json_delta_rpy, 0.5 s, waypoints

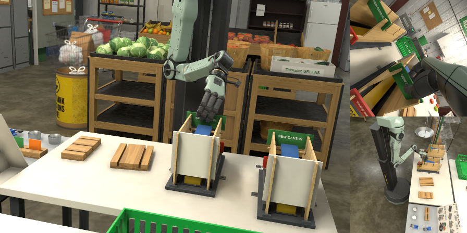R 368 243 193, 32 -25 -91, 86 48 17, 3, tips 22 53 146, 28 78 149, 4 73 153, -16 79 145. Base. Camera 1723 783 624, -86 -43 -29, -46 88 7

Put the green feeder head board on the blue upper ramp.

{"arm": {"position": {"x": -0.9, "y": 3.3, "z": 10.1}, "grip": 0.25, "thumb": {"thumb_x": -1.6, "thumb_y": -18.7, "thumb_z": 2.2}, "index": {"index_x": 0.0, "index_y": 11.8, "index_z": 1.2}, "middle": {"middle_x": 1.0, "middle_y": 7.4, "middle_z": -2.4}, "ring": {"ring_x": 0.0, "ring_y": 8.5, "ring_z": 0.0}}}
